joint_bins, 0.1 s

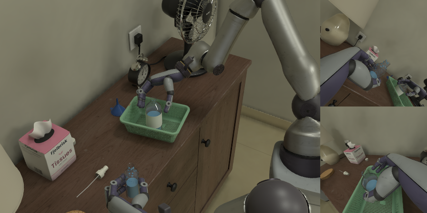R joints 29 21 133 -64 -36 71, 507 -321 102, 27 72 -64, 94 -35 0, 78, tips 17 4 137, 27 98 138, 5 99 138, -16 99 134. L joints 6 42 120 -71 -59 88, 559 50 153, -11 -98 -19, -99 12 -6, 31, tips 17 -26 137, 24 -73 138, 6 -74 138, -14 -72 134. Camera 473 698 933, 1 -77 -63, -100 1 -2

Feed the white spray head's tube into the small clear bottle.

130 120 125 111 132 145 189 128 128 128 128 128 128 128 128 128 128 128 128 128 128 128 128 128 128 39 128 128 128 128 128 128 128 128 128 128 128 128
